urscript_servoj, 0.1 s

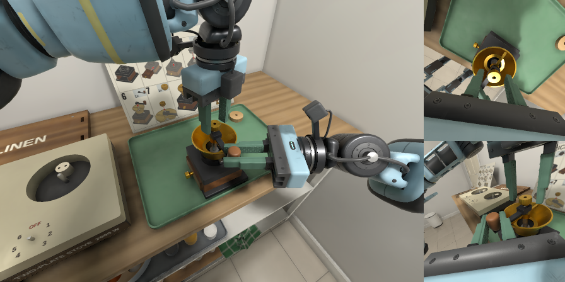R joints 87 58 -64 131 -61 22 -44, 410 -45 166, 12 98 -13, 99 -12 2, 22. L joints 137 8 -88 83 -72 97 121, 483 -19 189, -1 0 -100, 70 -71 -1, 42. Torso joints 376. Base. Head -2 46. Camera 206 -3 419, 69 -2 -72, -4 -100 0
servoj([1.5119, 1.0165, -1.1121, 2.2886, -1.0576, 0.3901, -0.7741]) # right
rq_move(203) # right
servoj([2.3979, 0.1425, -1.5309, 1.4555, -1.2603, 1.6912, 2.1166]) # left
rq_move(157) # left
set_torso([0.376])
set_base([0.000, 0.000, 0.0000])
set_head([-0.0353, 0.8049])

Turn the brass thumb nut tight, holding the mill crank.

rq_move(254) # right
servoj([2.3856, 0.1462, -1.5380, 1.4696, -1.2703, 1.6788, 2.1226]) # left
set_base([0.000, 0.000, -0.0005])
set_head([-0.0352, 0.8024])
